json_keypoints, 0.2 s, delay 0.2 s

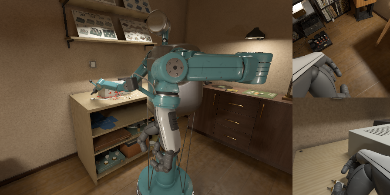R 556 -618 880, 63 -24 -74, -36 -93 -1, 14, tips 17 26 107, 17 68 108, 6 44 74. L 336 593 1029, 43 -33 -84, 38 -78 50, 12, tips 17 -28 106, 17 -66 108, 6 -44 74. Base. Camera 421 883 1276, -26 -92 -29, -96 27 1
{"right": {"points": [480.3, -589.7, 968.1, 562.4, -602.4, 879.7, 550.0, -634.5, 879.5], "thumb": [17.2, 26.5, 106.6], "index": [17.2, 68.0, 108.1], "middle": [5.7, 43.7, 74.4]}, "left": {"points": [284.0, 632.0, 1129.4, 342.0, 580.4, 1036.5, 329.9, 605.5, 1020.5], "thumb": [16.9, -27.9, 106.5], "index": [17.4, -66.4, 108.1], "middle": [6.3, -43.6, 74.2]}, "base": [0.0, 0.0, 0.000]}

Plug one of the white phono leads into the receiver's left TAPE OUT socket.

{"right": {"points": [437.1, -573.9, 1042.6, 519.0, -586.9, 954.2, 506.7, -618.6, 954.0], "thumb": [17.3, 26.9, 106.6], "index": [17.1, 67.2, 107.9], "middle": [5.7, 43.7, 74.5]}, "left": {"points": [283.9, 632.2, 1129.3, 341.8, 580.5, 1036.3, 329.7, 605.7, 1020.4], "thumb": [16.9, -28.0, 106.5], "middle": [6.3, -43.9, 73.4]}}
